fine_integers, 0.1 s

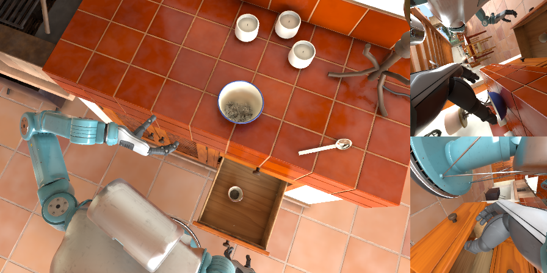R 218 -333 498, 55 0 -83, -6 100 -3, 57, tips 16 10 125, 21 83 126, 4 81 126. L 488 61 976, 78 -45 -42, 50 87 0, 95, tips 15 8 124, 21 -102 126, 5 -102 126. Camera 305 -156 1857, 24 10 -97, 37 -93 -1
21770,-33323,49812,-840,25561,-205,5723,1551,1009,12462,2088,8336,12564,399,8129,12555,48841,6062,97565,5208,19562,-3347,9462,1467,768,12436,2142,-10171,12558,463,-10216,12558

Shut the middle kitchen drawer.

19325,-34421,47929,-180,25393,-49,4955,1551,1409,12462,2088,7836,12564,399,7629,12555,48866,6061,97496,5209,19572,-3339,9520,1469,786,12457,2134,-10217,12546,470,-10261,12541
